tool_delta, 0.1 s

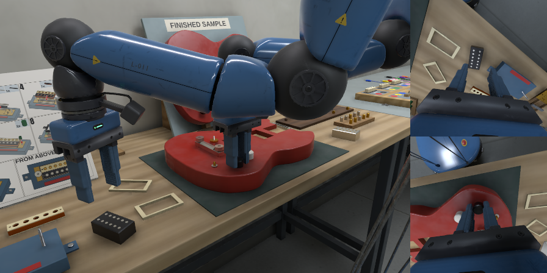R 59 274 587, -1 100 0, -81 0 -59, 24. L -188 237 427, 0 100 0, -50 0 -86, 48. Base. Camera 340, -2 35 94, 100 5 0

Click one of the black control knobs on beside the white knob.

R500500498500501500515 L500500500 B500500500
